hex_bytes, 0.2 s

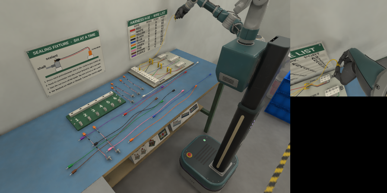R 244 482 1546, -53 81 -25, -14 21 97, 0, tips 20 36 106, 19 56 108, 6 45 63, -10 44 56, -22 42 51. Base. Camera 1608, -1 65 76, 100 1 0

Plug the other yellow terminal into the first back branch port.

809829822800800800FFD800800800800800800800800800800800800800800800800800800
